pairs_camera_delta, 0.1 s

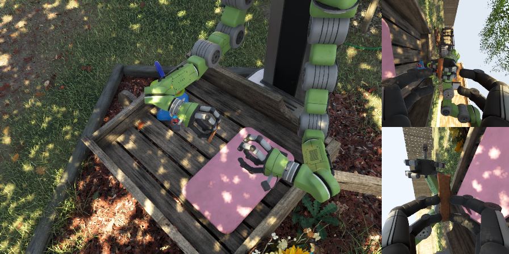R 93 9 1020, 87 48 -12, -19 55 81, 14, tips 18 -16 130, 18 15 129, -18 14 129, -18 -14 129. L 156 69 929, -82 -37 44, -14 -63 -77, 46, tips 18 31 131, 18 -31 130, -18 -31 130, -18 31 130. Camera 1420, -11 -62 -78

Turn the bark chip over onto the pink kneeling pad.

R: position x=+21 y=-11 z=-16 rotation rx=-2.2 ry=+10.3 rz=-3.4 grip=-14 thumb thumb_x=+0 thumb_y=+5 thumb_z=-2 index index_x=+0 index_y=-7 index_z=-3 middle middle_x=+0 middle_y=-4 middle_z=-2 ring ring_x=+0 ring_y=+4 ring_z=-2 | L: position x=-17 y=-8 z=+8 rotation rx=-0.1 ry=+0.0 rz=+0.0 grip=+1 thumb thumb_x=+0 thumb_y=+0 thumb_z=+0 index index_x=+0 index_y=+0 index_z=+0 middle middle_x=+0 middle_y=+0 middle_z=+0 ring ring_x=+0 ring_y=+0 ring_z=+0
